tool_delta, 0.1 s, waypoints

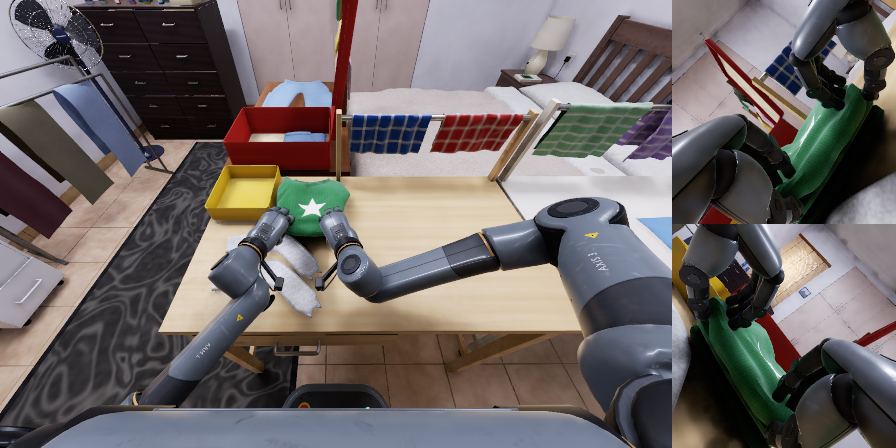R -13 509 411, 0 78 63, -41 -58 71, 20, tips 16 29 124, 25 65 125, 6 64 124, -14 65 121. L -144 506 410, 1 77 64, -41 59 -70, 19, tips 16 -29 124, 25 -64 125, 6 -64 125, -14 -64 121. Base. Head 0 50. Camera 1349, 0 77 64, 100 0 0

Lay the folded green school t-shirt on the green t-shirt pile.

R499500499501501500506t500496500i500504500m500505500r500504500 L500500500499500500506t500504500i501495500m500495500r499495500 B500500500
